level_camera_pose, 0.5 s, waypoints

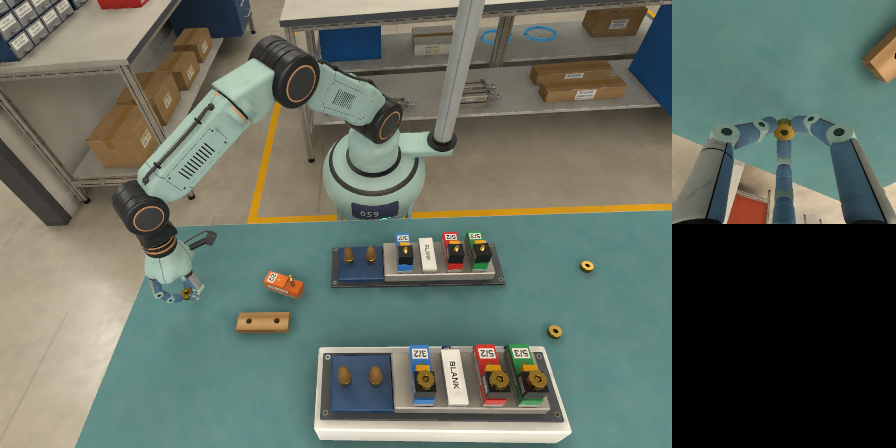R -385 707 436, -5 100 -7, 10 -6 -99, 19, tips 0 -17 146, 16 9 146, -15 9 147. Base. Camera 758, -6 76 65, 100 8 0
R404677359495600493510494401019t500500500i500500500m500500500 B500500500

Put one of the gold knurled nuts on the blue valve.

R427667362477592469555486418005t500509496i489494494m512493494
